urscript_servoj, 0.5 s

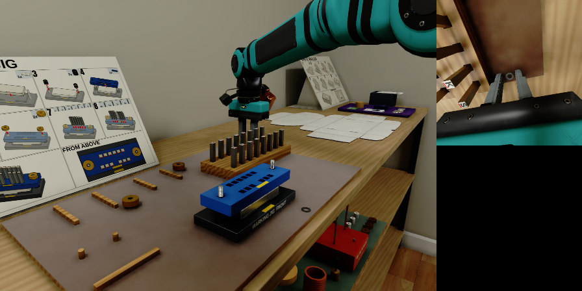R joints 33 23 80 0 77 58, 747 -448 21, 0 0 -100, 100 -3 0, 25. Camera 288 272 258, 60 -75 -28, -79 -62 -1
servoj([0.5791, 0.3940, 1.3901, 0.0011, 1.3525, 1.0182])
rq_move(197)

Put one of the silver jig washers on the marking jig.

servoj([0.5794, 0.3960, 1.3872, 0.0015, 1.3559, 1.0179])
rq_move(228)
